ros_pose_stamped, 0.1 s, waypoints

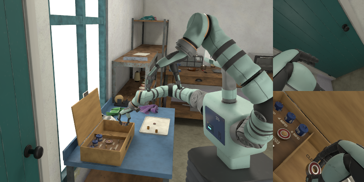R 486 -407 138, 0 0 -100, 93 -37 0, 25, tips 12 20 104, 17 58 105, 3 57 105. L 466 288 568, 0 0 -100, -100 0 0, 81, tips 13 10 103, 18 -89 104, 3 -90 105. Base. Camera 683 955 758, -19 -94 -28, -98 19 3
right_pose: {position: {x: 0.4861, y: -0.4073, z: 0.1379}, orientation: {x: 0.828, y: 0.561, z: -0.002, w: 0.001}}
right_gripper: {position: 0.0248}
right_thumb: {thumb_x: 0.0122, thumb_y: 0.0197, thumb_z: 0.1044}
right_index: {index_x: 0.0173, index_y: 0.0576, index_z: 0.1053}
right_middle: {middle_x: 0.0027, middle_y: 0.0567, middle_z: 0.1047}
left_pose: {position: {x: 0.4660, y: 0.2884, z: 0.5682}, orientation: {x: 0.708, y: -0.707, z: 0.000, w: 0.000}}
left_gripper: {position: 0.0806}
left_thumb: {thumb_x: 0.0127, thumb_y: 0.0103, thumb_z: 0.1033}
left_index: {index_x: 0.0178, index_y: -0.0890, index_z: 0.1043}
left_middle: {middle_x: 0.0035, middle_y: -0.0895, middle_z: 0.1053}
base: {forward: 0.0000, left: 0.0000, turn_left: 0.000}

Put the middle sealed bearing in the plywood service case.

right_pose: {position: {x: 0.5291, y: -0.3540, z: 0.1383}, orientation: {x: 0.773, y: 0.635, z: 0.000, w: -0.001}}
right_gripper: {position: 0.0103}
right_thumb: {thumb_x: 0.0131, thumb_y: 0.0356, thumb_z: 0.1005}
right_index: {index_x: 0.0169, index_y: 0.0478, index_z: 0.1027}
right_middle: {middle_x: 0.0032, middle_y: 0.0519, middle_z: 0.1031}
left_pose: {position: {x: 0.4658, y: 0.2898, z: 0.5680}, orientation: {x: 0.707, y: -0.707, z: 0.000, w: 0.001}}
base: {forward: -0.0002, left: 0.0007, turn_left: 0.001}
